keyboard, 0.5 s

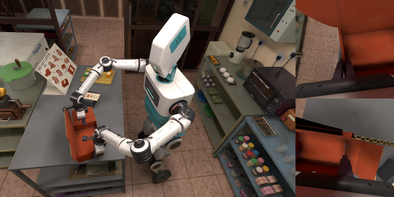R -361 1001 691, -1 100 0, -37 0 93, 0. L -246 1052 479, -25 96 -10, -37 0 93, 9. Base. Camera 1073, 7 71 70, 100 -9 0

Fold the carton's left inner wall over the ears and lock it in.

R> d22 r36 s80 k11 e1
